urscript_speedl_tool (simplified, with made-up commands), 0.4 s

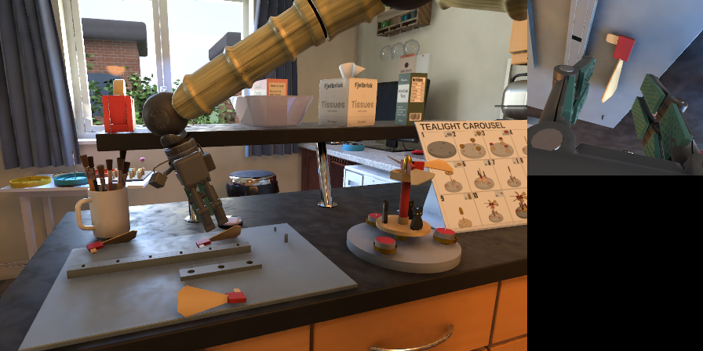R -117 235 690, 31 94 16, -41 -1 91, 56. Base. Camera 311, 0 21 98, 100 0 0

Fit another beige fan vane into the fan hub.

speedl(in_tool([0.026, 0.000, 0.067, 0.03, -0.03, 0.01]), a=5)
rq_move(192)
set_base([0.000, 0.000, 0.000])
